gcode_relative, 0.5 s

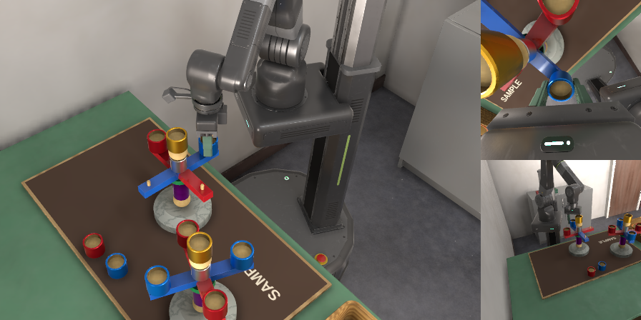R 328 250 203, 0 0 -100, -25 -97 0, 47. Base. Camera 516 1183 1147, -19 -66 -73, -97 26 2

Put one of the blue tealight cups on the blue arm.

G91 G1 X-0.9 Y0.1 Z-0.7 A0.4 B-0.1 C0.0 S60.0
